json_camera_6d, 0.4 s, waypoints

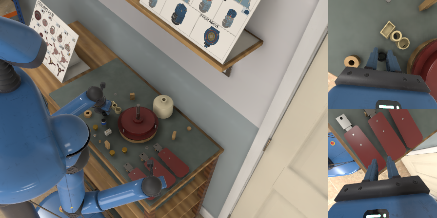R -36 327 1530, 4 19 98, 94 -33 2, 28. L -303 9 1826, 5 34 94, 95 28 -16, 27. Base. Camera 2284, 6 -63 -78
{"right": {"position": [-0.036, 0.327, 1.530], "rotation": [-0.328, -0.926, 0.190, 0.944, -0.329, 0.025], "gripper": 0.028}, "left": {"position": [-0.303, 0.009, 1.826], "rotation": [0.319, -0.898, 0.305, 0.946, 0.283, -0.157], "gripper": 0.027}, "base": [0.000, 0.000, 0.000]}

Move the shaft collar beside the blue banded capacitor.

{"right": {"position": [-0.036, 0.328, 1.530], "rotation": [-0.328, -0.926, 0.189, 0.944, -0.329, 0.024], "gripper": 0.028}, "left": {"position": [-0.304, 0.014, 1.833], "rotation": [0.319, -0.898, 0.303, 0.946, 0.283, -0.157], "gripper": 0.040}, "base": [0.000, 0.000, 0.000]}
